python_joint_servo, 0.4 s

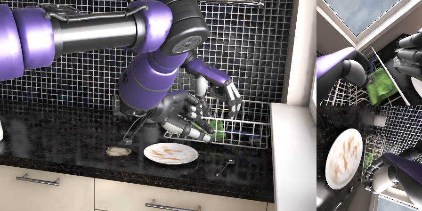R joints 100 4 -128 91 -162 67 -128, 927 -18 91, 73 -50 -47, 57 82 2, 23, tips 26 57 218, 41 106 219, 11 106 219, -17 70 115, -37 68 104. L joints 90 15 -101 43 -63 39 152, 1072 108 109, 10 -10 -99, -70 71 -14, 52, tips 24 -60 217, 37 -140 222, 7 -137 220, -18 -75 98, -39 -73 89. Torso joints 507. Camera -12 -1170 614, 52 81 -27, 85 -53 4
right.servo_j([1.749, 0.066, -2.241, 1.596, -2.826, 1.164, -2.242])
right.gripper.move(0.023)
right.move_thumb(0.026, 0.057, 0.218)
right.move_index(0.041, 0.106, 0.219)
right.move_middle(0.011, 0.106, 0.219)
right.move_ring(-0.017, 0.070, 0.115)
right.move_little(-0.037, 0.068, 0.104)
left.servo_j([1.570, 0.254, -1.758, 0.747, -1.100, 0.674, 2.645])
left.gripper.move(0.052)
left.move_thumb(0.024, -0.060, 0.217)
left.move_index(0.037, -0.140, 0.222)
left.move_middle(0.007, -0.137, 0.220)
left.move_ring(-0.018, -0.075, 0.098)
left.move_little(-0.039, -0.073, 0.089)
torso.move(0.507)

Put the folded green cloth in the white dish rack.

right.servo_j([1.749, 0.066, -2.241, 1.596, -2.826, 1.163, -2.241])
right.move_thumb(0.027, 0.057, 0.218)
right.move_index(0.041, 0.107, 0.219)
right.move_ring(-0.018, 0.071, 0.114)
left.servo_j([1.633, 0.270, -1.775, 0.784, -1.108, 0.724, 2.696])
left.gripper.move(0.055)
left.move_thumb(0.024, -0.061, 0.217)
left.move_index(0.037, -0.146, 0.221)
left.move_ring(-0.018, -0.075, 0.097)
left.move_little(-0.038, -0.073, 0.089)
